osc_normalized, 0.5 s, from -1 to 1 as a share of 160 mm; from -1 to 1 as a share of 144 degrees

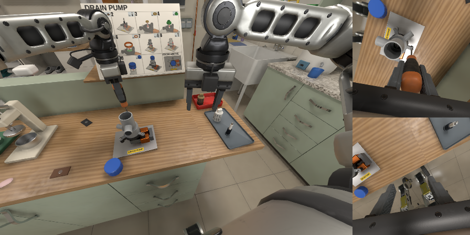R 353 -196 252, 0 0 -100, -41 -91 0, 66. L 547 39 227, -1 1 -100, 100 8 -1, 29. Base. Head -20 44. Camera 117 -28 474, 68 -25 -69, -34 -94 0

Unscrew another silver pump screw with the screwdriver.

[0.000, 0.000, 0.000, 0.000, 0.000, 0.000, -0.20, 0.001, -0.008, 0.002, 0.001, -0.001, 0.448, 1.00, 0.000, 0.000, 0.000, 0.000, 0.000]
